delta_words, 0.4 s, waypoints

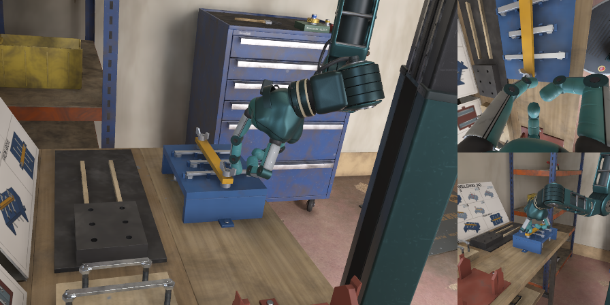R 64 339 720, -41 91 12, 87 42 -26, 10, tips 0 -1 153, 17 10 112, -17 10 113. Base. Camera 442, 5 40 92, 99 -13 0

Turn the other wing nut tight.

R left 23 down 1 near 13 tipaway 0 open 2t500504498i500500500m500500500 B500500500
